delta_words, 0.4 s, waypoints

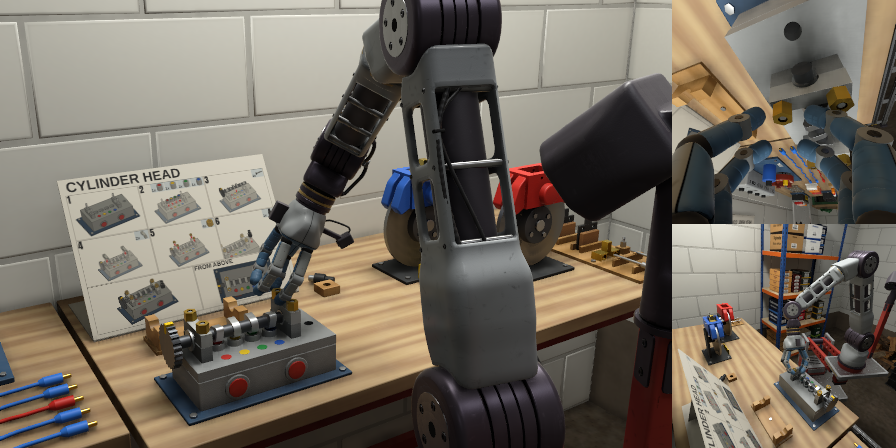R -112 453 1088, -47 88 -10, 23 1 -97, 34, tips 18 -24 146, 18 26 146, -18 20 146, -18 -20 146. Base. Camera 591, 0 30 95, 100 1 0

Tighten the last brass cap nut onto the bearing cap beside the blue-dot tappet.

R right 8 near 9 ccw 48 close 6t500502500i500496501m500502500r500498500 B500500500
